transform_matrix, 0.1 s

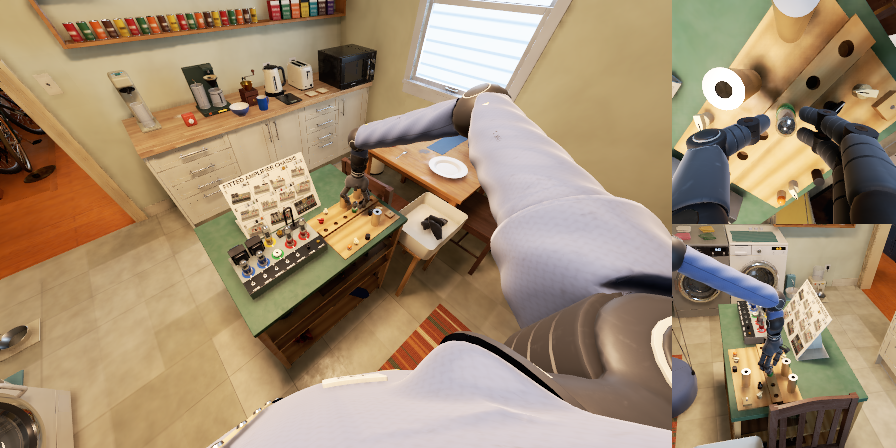R 916 -354 924, 0 0 -100, -45 -89 0, 36, tips 0 -30 176, 15 29 178, -15 29 178. Base. Head -17 49. Camera 150 -14 1724, 62 -20 -76, -29 -96 1
matrix: 0.893 -0.450 -0.002 0.916 -0.450 -0.893 0.002 -0.354 -0.002 -0.001 -1.000 0.924; gripper: 0.036; thumb: 0.000 -0.030 0.176; index: 0.015 0.029 0.178; middle: -0.015 0.029 0.178
base: 0.000 0.000 0.000
head: -0.294 0.847

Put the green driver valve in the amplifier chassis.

matrix: 0.893 -0.450 0.001 0.915 -0.450 -0.893 0.002 -0.354 0.000 -0.003 -1.000 0.920; middle: -0.015 0.028 0.178
